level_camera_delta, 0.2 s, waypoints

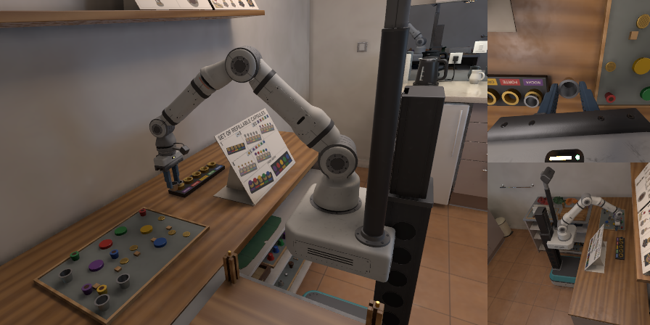R -310 521 1039, 0 100 -1, -41 0 -91, 35. Base. Camera 625, -3 40 91, 100 8 0

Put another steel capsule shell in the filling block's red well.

R520510640500500500494 B500500500
